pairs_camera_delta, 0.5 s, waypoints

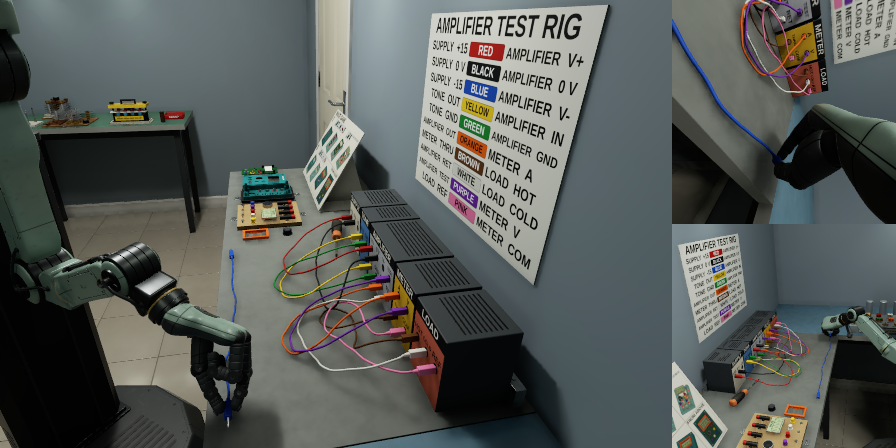R -170 279 646, 17 97 -19, 98 -15 10, 0, tips 17 43 148, 22 67 150, 8 53 77, -13 50 70. Base. Camera 576, 1 -90 -44

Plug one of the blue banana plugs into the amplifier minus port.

position x=+50 y=-57 z=+16 rotation rx=-1.1 ry=-17.9 rz=-9.8 grip=+1 thumb thumb_x=+5 thumb_y=+19 thumb_z=-6 index index_x=+3 index_y=-18 index_z=-7 middle middle_x=+0 middle_y=+1 middle_z=-1 ring ring_x=-1 ring_y=+2 ring_z=-2 | base forward=+0 left=+0 turn_left=+0.0
